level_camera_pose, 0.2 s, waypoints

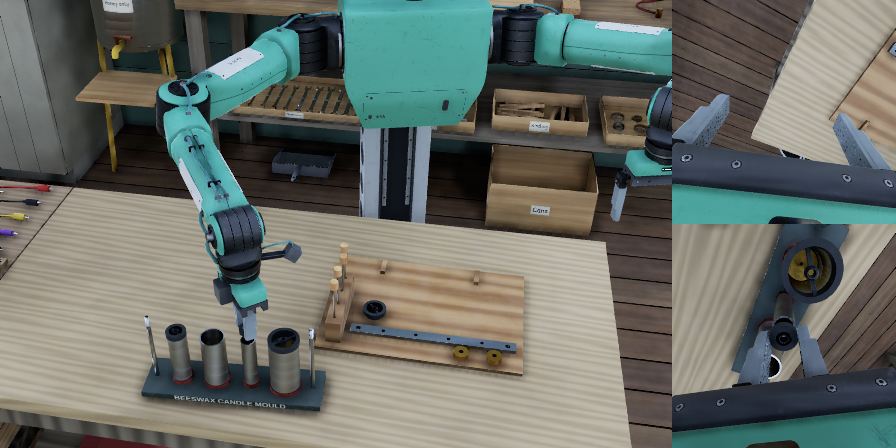R -163 986 1053, 0 100 1, 46 0 -89, 28. L 567 875 1234, 0 100 0, -100 0 -8, 110. Camera 1923, 0 59 81, 100 1 0
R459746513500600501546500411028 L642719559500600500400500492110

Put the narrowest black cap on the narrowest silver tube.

R459748513500600501546500411000
